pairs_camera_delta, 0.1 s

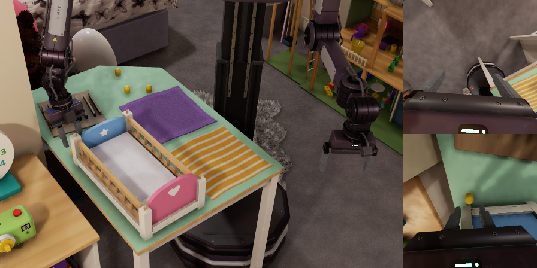R -407 19 1723, 15 87 46, 77 -40 50, 41. L 398 94 1518, -5 75 66, -100 -4 -3, 110. Base. Camera 1964, 4 -75 -66

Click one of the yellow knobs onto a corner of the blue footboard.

R: position x=-1 y=+18 z=+15 | L: position x=+0 y=+0 z=+0 | base forward=+0 left=+0 turn_left=+0.0
